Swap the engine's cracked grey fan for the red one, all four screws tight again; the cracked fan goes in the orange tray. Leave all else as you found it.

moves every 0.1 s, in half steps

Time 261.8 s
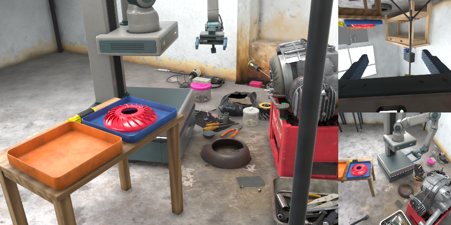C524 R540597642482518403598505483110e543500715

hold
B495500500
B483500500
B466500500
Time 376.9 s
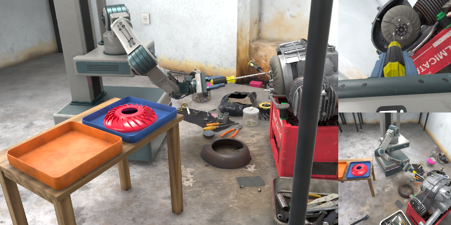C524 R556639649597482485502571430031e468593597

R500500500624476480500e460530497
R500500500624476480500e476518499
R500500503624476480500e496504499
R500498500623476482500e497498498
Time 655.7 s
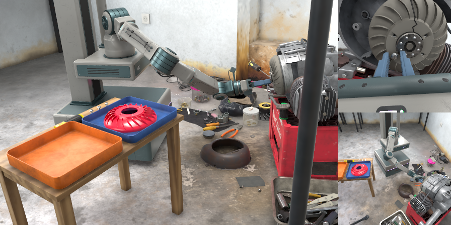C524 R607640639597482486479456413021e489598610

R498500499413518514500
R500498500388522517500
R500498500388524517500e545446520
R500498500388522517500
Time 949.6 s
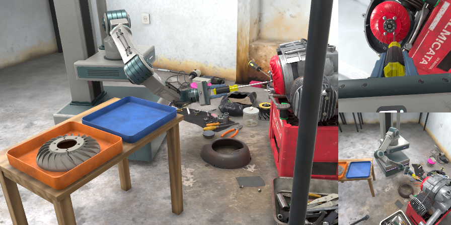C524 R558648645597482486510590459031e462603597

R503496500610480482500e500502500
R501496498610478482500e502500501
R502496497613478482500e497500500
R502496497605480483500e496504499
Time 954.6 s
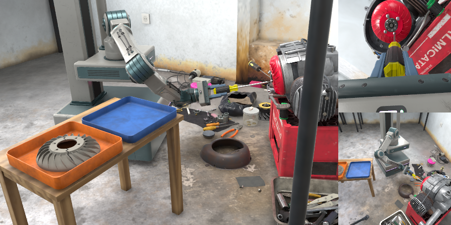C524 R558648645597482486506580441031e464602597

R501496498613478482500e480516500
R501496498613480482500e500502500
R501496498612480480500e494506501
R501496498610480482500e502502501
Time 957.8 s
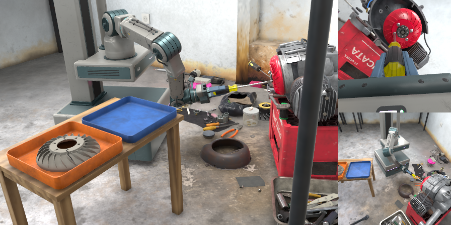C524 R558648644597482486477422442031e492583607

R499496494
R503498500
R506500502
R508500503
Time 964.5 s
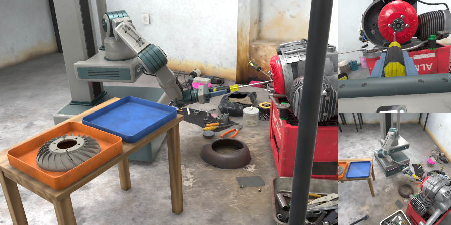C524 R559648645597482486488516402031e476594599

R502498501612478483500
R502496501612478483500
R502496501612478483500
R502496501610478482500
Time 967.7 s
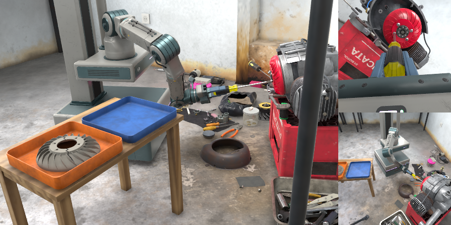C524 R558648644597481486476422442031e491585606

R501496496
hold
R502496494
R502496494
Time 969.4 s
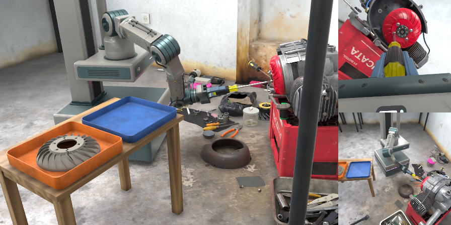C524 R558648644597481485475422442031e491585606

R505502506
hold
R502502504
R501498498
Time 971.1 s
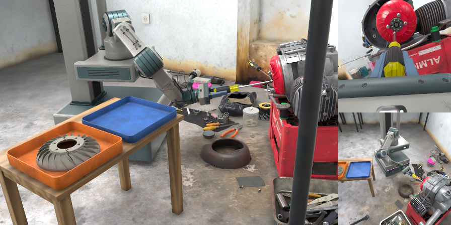C524 R559648645597482486493535407031e472596598

R502496501610478482500
R503496500610478482500e446538494
R503494500612478483500
R503494500610478482500e478516498
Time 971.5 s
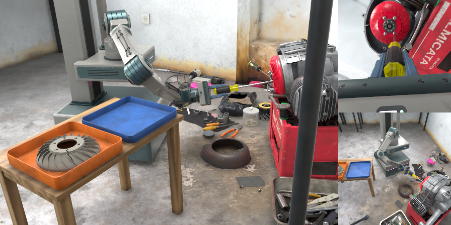C524 R559648645597482486511590459031e462603597

R503494500610480482500e503498500
R501496498610480482500e504498501
R502496497612478480500e498500499
R502496497605480483500e496502499
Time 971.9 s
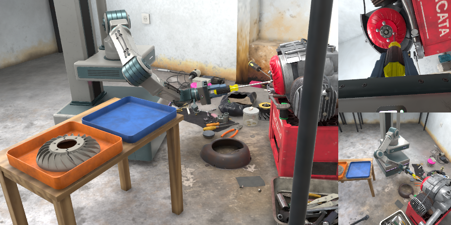C524 R559648645597482486522591535031e461603596

R501496498568488487500
R501496498528496494500
R501498498505500496500
hold
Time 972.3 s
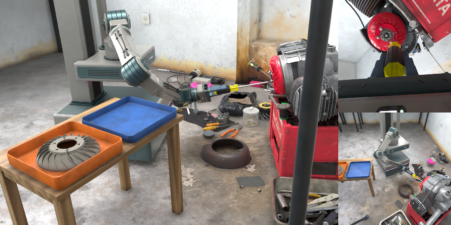C524 R559648645597483486522575562031e460604596

hold
R494498501
R486500502491502498500
R487502500451510505500
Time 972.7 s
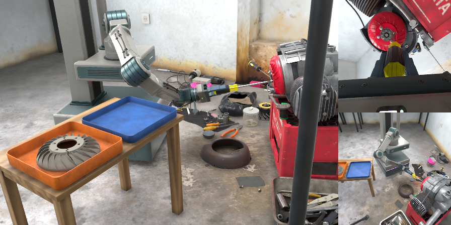C524 R558648645597482486523576561031e460604596

R494502501407520512500
R502502501381524516500
R502502501377524518500
R503500500377524518500
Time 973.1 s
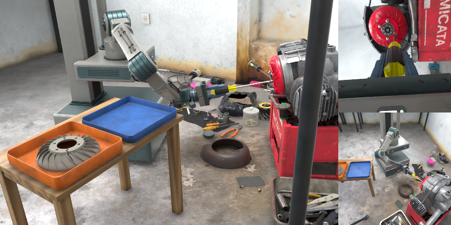C524 R557648645597481486518598492031e469598597

R503502500377524518500
R501502498375524517500
R501502498375524517500
R503500500375526517500
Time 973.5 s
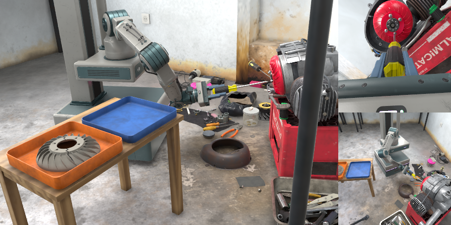C524 R557648645597481486500558418031e481590601

R503502500377526518500
R503500500377524518500e552470528
R500500500377524518500e526484515
R500498500375524517500e506496505
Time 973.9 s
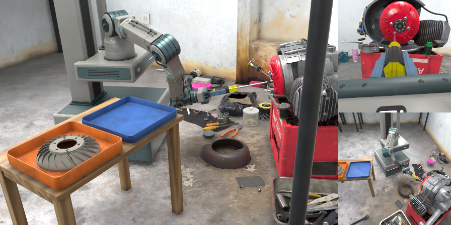C524 R558649645597482486482475405031e491585606

R500498500381524516500e503498502
R503500500415516512500e498502499
R506498499454510507500e489506491
R504496498483504502500
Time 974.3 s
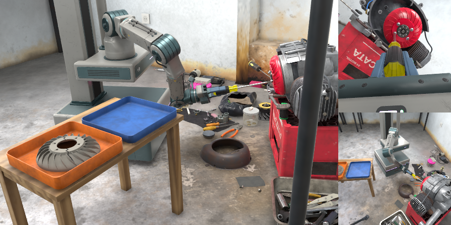C524 R558649645597482486477425438031e490585606

R502496497
R501496496
R501496496
R501496496
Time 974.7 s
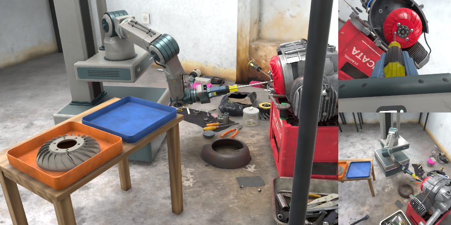C524 R558648644597482486477422441031e490584605

R501496496
R499496494
R499496494500502497500
R504498498
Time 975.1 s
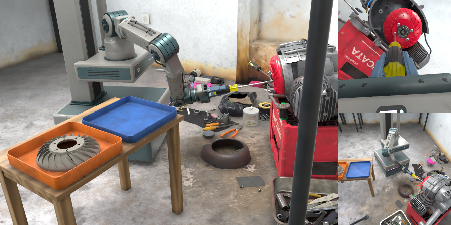C524 R558648644598483487478422441031e490583605

R508500503
hold
R504500501
hold
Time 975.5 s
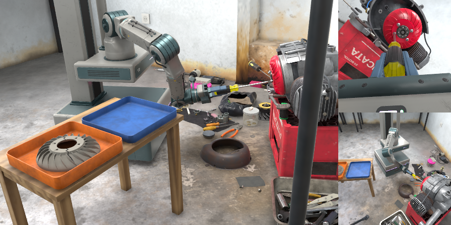C524 R559648644597481486477422441031e490584605

hold
R503500500543492493500
R503500502588484487500e450532474
R503500502613480484500
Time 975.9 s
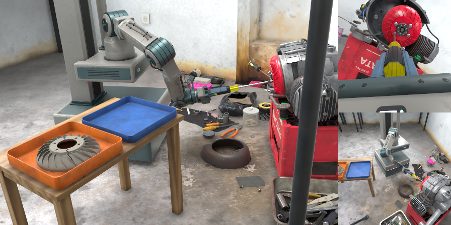C524 R559648644597481486478451415031e486587603

R503498502615480483500
R502498501615478483500
R502498501615478483500
R502496501615478483500e440540486
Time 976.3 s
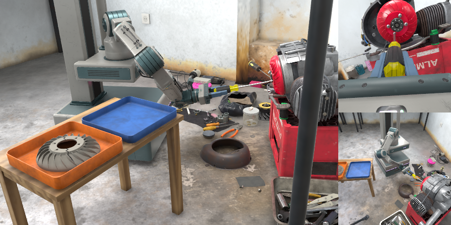C524 R559648645597482486491529405031e474595598

R502496501609480483500
R502496501581484487500
R502498501550490491500
R502498501531494493500
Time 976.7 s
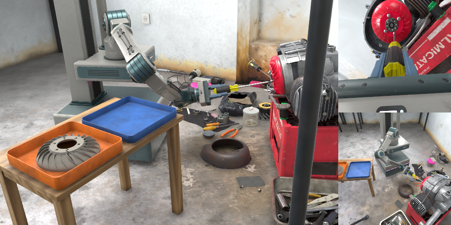C524 R559648645597482486503572431031e466600597

R502498501528494494500
R502498501525494494500
R502496501525494494500
R502496501525494494500
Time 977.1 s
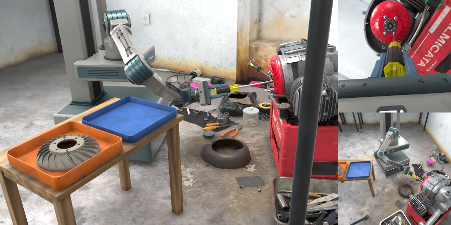C524 R559648645597482486507584446031e464602597

R502496501526494495500
R502498501526494492500
R502498501525494494500
R500498500525494494500e503500500
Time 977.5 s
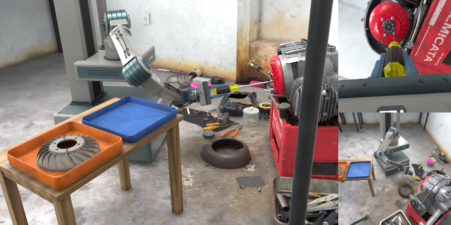C524 R559648645597482485511592463031e461604597

R500496500526494495500e516488499
R502498501528494494500
R500496500525494494500
R501498498525494494500
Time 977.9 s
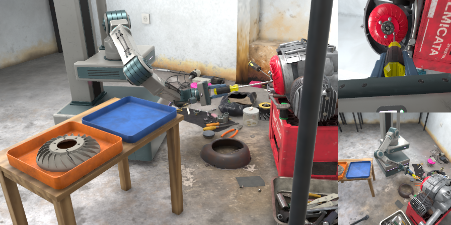C524 R559648645597482486515597481031e462603597

R500496500525494494500
R502498501528496494500
R502496501528496494500
R501498498522496494500e499504502
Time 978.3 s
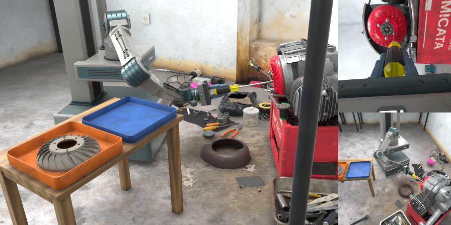C524 R559648645597483486517598499031e460604596

R501496498515498494500
R500500500494502501500e500502500
hold
hold
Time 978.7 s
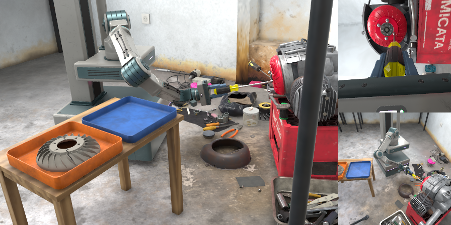C524 R559648645597483486517598497031e460604596

hold
hold
R488502503
R476502502501500498500
R473486492508498496500
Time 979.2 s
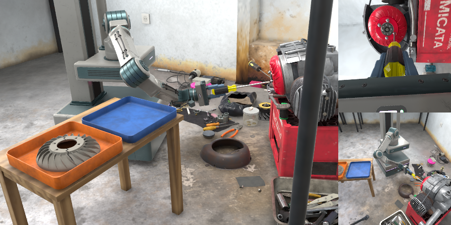C524 R556648645597482485518598498031e459605596

R482466478516496495500
R484442465522494494500
R482430458524494496500
R483438464524494496500
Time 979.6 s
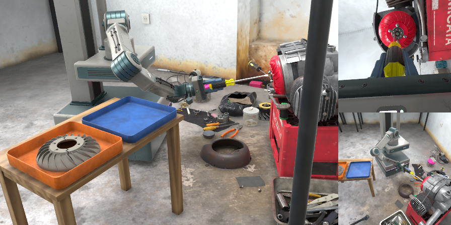C524 R552637638597482486520597514031e452596591

R487460477524496496500
R496482489515498497500
hold
hold
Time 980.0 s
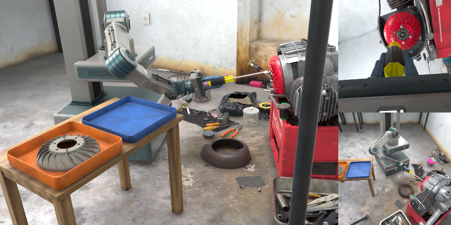C524 R551633636597481486522595523031e448592590

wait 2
R500498500503500500500
R503498500
R506496499503498500500
R506498499
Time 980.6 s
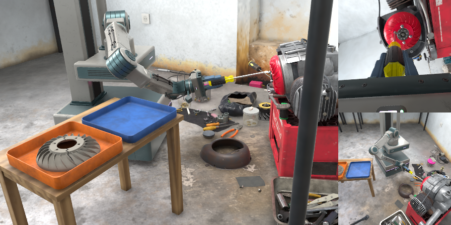C524 R552633636597481486522595524031e448592590

R506498499
R507498498
R508498499
R500500500
hold
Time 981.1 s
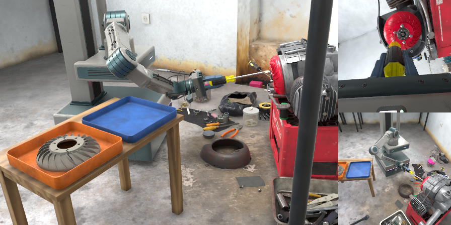C524 R553633636597481486522595525031e448592590

hold
hold
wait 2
R498496499457510507500
R498496499422516513500
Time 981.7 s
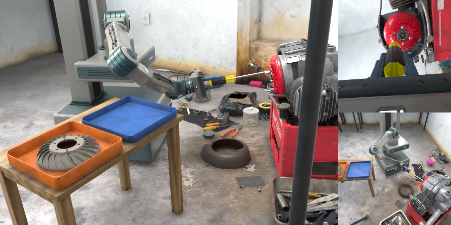C524 R552633635597482486519598506031e449591590

R501496498434514510500
R503498500472506504500
R503500500
R503502500
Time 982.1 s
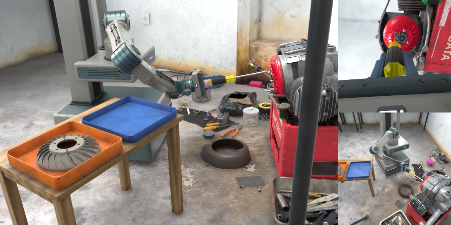C524 R553632635597482485516598485031e453587590

R503504500
hold
R503504502
R503504502
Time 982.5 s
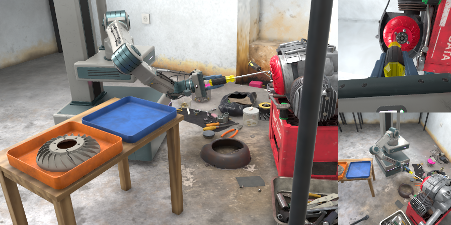C524 R553633635597481485517597485031e454588590

R503506502
hold
R504504501
hold
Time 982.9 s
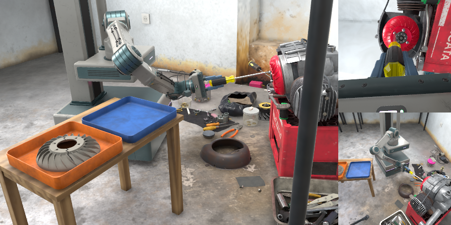C524 R553634636597481485517597485031e454589590

R506498499
R508494496
R508492496
hold
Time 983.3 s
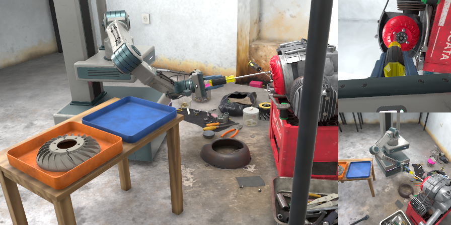C524 R553633635597482486516598485031e454588590

hold
hold
R506496499
R503494500
R501494498
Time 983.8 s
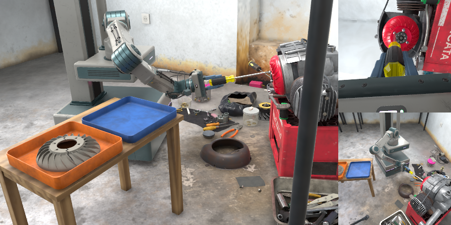C524 R553633635597483485515598485031e453587590

R501494498
R501492498
R501492498
R501492498
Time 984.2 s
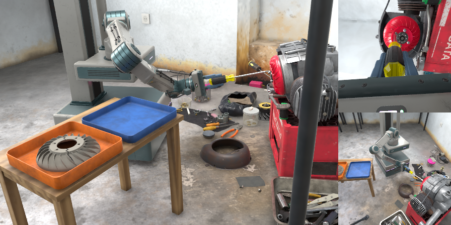C524 R553632635597482485516598485031e453586589

hold
R504500501
R509506502
R507506501
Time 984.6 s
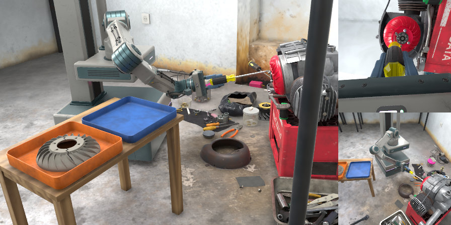C524 R553632635597481485517597485031e454587590

hold
hold
hold
R494502501
R489500501
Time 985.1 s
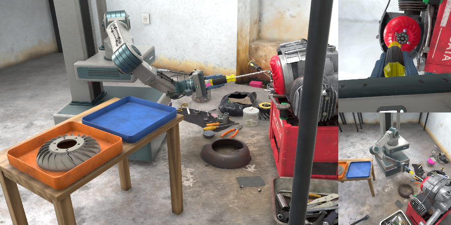C524 R553632635597481485517597485031e454588590

hold
hold
hold
R503500500
R506500499
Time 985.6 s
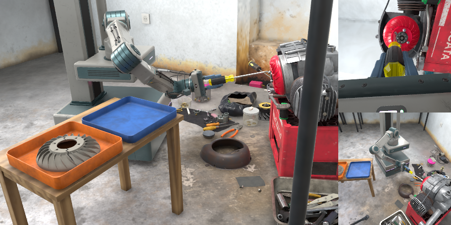C524 R552633635597482485516598485031e453587590

hold
R503500500
hold
R504502501
R503504502
